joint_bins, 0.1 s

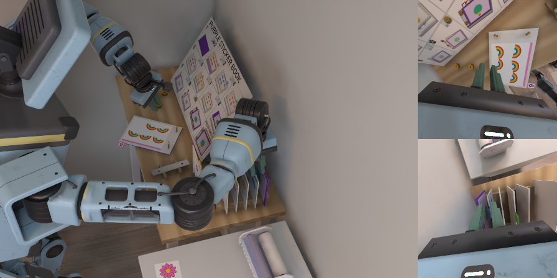R joints 114 41 -84 75 77 -97 -38, 614 -340 994, 8 -17 -98, -94 32 -13, 17. L joints 124 24 -110 104 -105 73 16, 532 96 929, 33 6 -94, -86 -38 -33, 13. Torso joints 432. Base. Camera -68 -1040 2154, 40 55 -73, 83 -55 4

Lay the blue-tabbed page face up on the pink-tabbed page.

125 126 128 121 131 128 124 40 128 128 128 128 128 128 128 31 128 128 128 128
